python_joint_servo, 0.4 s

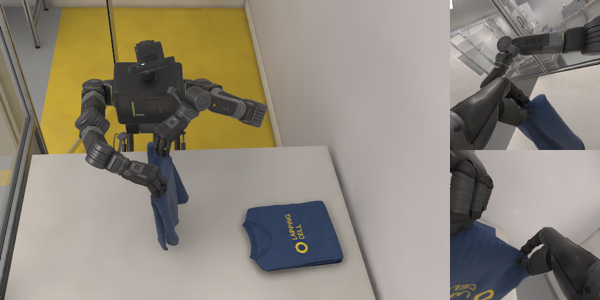R joints 121 -2 -50 16 107 -74 -46, 678 49 1187, 16 47 -87, 30 82 50, 3, tips 18 34 125, 22 53 126, 9 53 128, -13 48 122, -28 49 110. L joints 125 35 -67 92 98 -70 17, 514 43 1188, 22 -26 -94, -61 72 -34, 2, tips 14 -34 124, 22 -52 126, 3 -51 126, -13 -49 122, -28 -49 109. Torso joints 168. Base. Camera 1600 71 2465, -64 12 -76, 9 99 8
right.servo_j([2.119, -0.041, -0.876, 0.277, 1.874, -1.290, -0.806])
right.gripper.move(0.003)
right.move_thumb(0.018, 0.034, 0.125)
right.move_index(0.022, 0.053, 0.126)
right.move_middle(0.009, 0.053, 0.128)
right.move_ring(-0.013, 0.048, 0.122)
right.move_little(-0.028, 0.049, 0.110)
left.servo_j([2.186, 0.618, -1.164, 1.609, 1.718, -1.228, 0.298])
left.gripper.move(0.002)
left.move_thumb(0.014, -0.034, 0.124)
left.move_index(0.022, -0.052, 0.126)
left.move_middle(0.003, -0.051, 0.126)
left.move_ring(-0.013, -0.049, 0.122)
left.move_little(-0.028, -0.049, 0.109)
torso.move(0.168)
base.move(0.000, 0.000, 0.000)

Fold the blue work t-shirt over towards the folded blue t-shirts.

right.servo_j([2.127, -0.061, -0.876, 0.244, 1.874, -1.290, -0.819])
right.gripper.move(0.000)
right.move_thumb(0.020, 0.070, 0.108)
right.move_index(0.019, 0.030, 0.116)
right.move_middle(0.005, 0.039, 0.120)
right.move_ring(-0.013, 0.047, 0.122)
left.servo_j([2.181, 0.630, -1.162, 1.612, 1.722, -1.227, 0.291])
left.gripper.move(0.000)
left.move_thumb(0.019, -0.070, 0.108)
left.move_index(0.019, -0.031, 0.116)
left.move_middle(0.005, -0.041, 0.120)
left.move_ring(-0.011, -0.045, 0.120)
left.move_little(-0.027, -0.050, 0.109)
base.move(0.014, 0.047, 0.085)
